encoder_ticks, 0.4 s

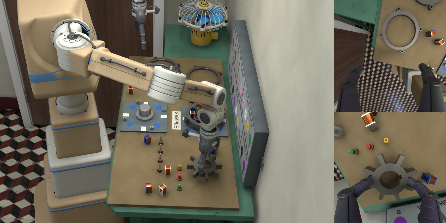R joints 90 44 -125 76 -56 7 69, 417 -418 886, 0 0 -100, 57 82 0, 71, tips 0 -44 146, 0 43 146. L joints 108 37 -123 119 -64 2 -102, 337 269 988, 0 0 -100, 0 -100 0, 126, tips 0 75 146, 0 -74 147. Torso joints 607. Base. Camera -11 -1384 2049, 21 72 -66, 97 -26 3
3068,2546,628,2909,1416,2131,2835,71,0,-44,146,0,43,146,3276,2474,650,3401,1319,2066,886,126,0,75,146,0,-74,147,607,0,0,2048

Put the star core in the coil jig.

3118,2544,625,3062,1394,2083,2571,56,0,5,128,0,-24,111,3276,2473,650,3401,1319,2066,886,126,0,75,146,0,-74,147,607,0,0,2048
